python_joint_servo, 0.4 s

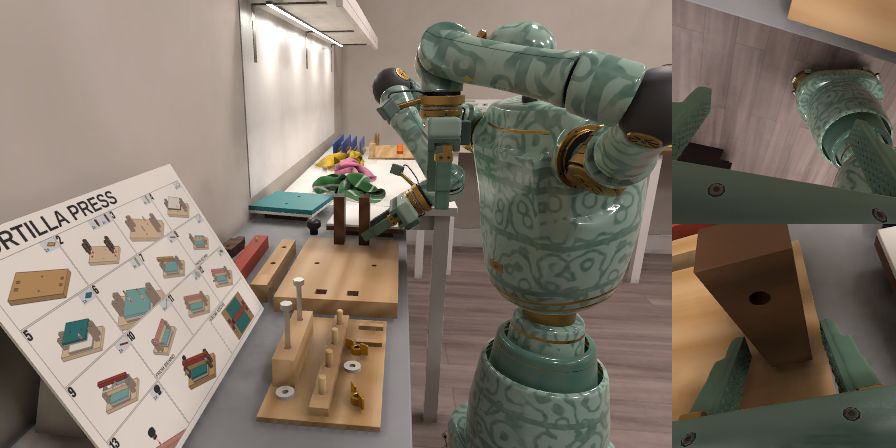R joints 131 -7 -124 124 -154 111 -65, 470 -38 61, 78 -25 -57, -30 -95 0, 56. L joints 142 59 -104 112 -109 126 -7, 439 285 224, -1 0 -100, -26 -97 0, 110. Torso joints 227. Base. Camera 732 996 397, -17 -94 -29, -98 18 -1
right.servo_j([2.279, -0.117, -2.169, 2.156, -2.687, 1.936, -1.136])
right.gripper.move(0.056)
left.servo_j([2.474, 1.022, -1.809, 1.949, -1.897, 2.207, -0.117])
left.gripper.move(0.110)
torso.move(0.227)
base.move(0.000, 0.000, 0.000)

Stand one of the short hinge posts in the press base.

right.servo_j([2.387, -0.130, -2.016, 2.233, -2.573, 2.028, -1.175])
left.servo_j([2.473, 1.022, -1.809, 1.949, -1.896, 2.206, -0.116])
